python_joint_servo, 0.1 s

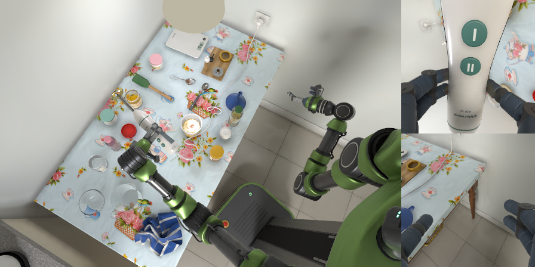R joints 69 -11 134 60 -97 62, 361 -526 206, 62 -47 -63, -61 -80 0, 95, tips 0 -57 145, 12 55 147, -12 55 147. L joints 3 34 90 16 -105 -79, 705 106 264, 29 -80 -52, 15 58 -80, 41, tips 0 29 144, 12 -29 146, -12 -30 146. Torso joints 584. Base. Camera 363 231 1264, 19 -24 -95, -73 -68 3
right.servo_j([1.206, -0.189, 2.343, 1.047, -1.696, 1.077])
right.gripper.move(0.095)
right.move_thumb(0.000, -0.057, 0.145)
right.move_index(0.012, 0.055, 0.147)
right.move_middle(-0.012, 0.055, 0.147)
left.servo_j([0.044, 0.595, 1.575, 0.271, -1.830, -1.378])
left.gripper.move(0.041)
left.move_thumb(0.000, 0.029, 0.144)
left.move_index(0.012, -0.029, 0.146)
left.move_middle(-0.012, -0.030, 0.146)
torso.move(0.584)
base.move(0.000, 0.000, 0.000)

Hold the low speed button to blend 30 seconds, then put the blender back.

right.servo_j([1.208, -0.190, 2.343, 1.048, -1.697, 1.075])
right.move_thumb(0.000, -0.057, 0.146)
right.move_index(0.012, 0.055, 0.146)
right.move_middle(-0.012, 0.055, 0.146)
left.servo_j([0.066, 0.609, 1.540, 0.402, -1.818, -1.214])
left.gripper.move(0.026)
left.move_thumb(0.000, -0.007, 0.128)
left.move_index(0.012, 0.000, 0.136)
left.move_middle(-0.012, 0.000, 0.136)
